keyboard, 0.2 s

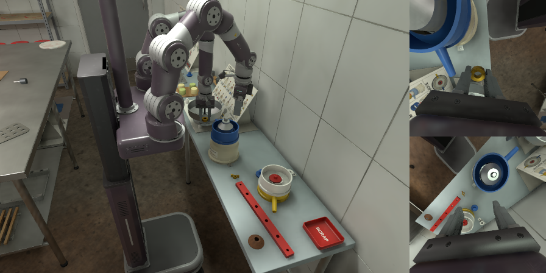R 153 563 997, -4 100 4, 25 -3 97, 67. L 10 730 1179, 1 100 0, -100 1 3, 31. Base. Camera 1688, 1 58 81, 100 -1 0

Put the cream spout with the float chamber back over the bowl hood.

R> d22 f3 s39 i1 e8 j1 x7 L> d11 r20 s11 q8 x11
